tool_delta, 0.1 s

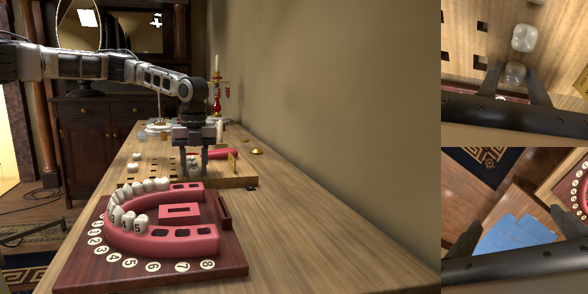R -327 11 202, 0 100 0, 46 0 89, 110. L -67 252 692, 0 100 0, 98 0 18, 41. Base. Camera 298, 0 26 97, 100 -1 0

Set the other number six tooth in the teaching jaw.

R500500500 L500500500500500500459
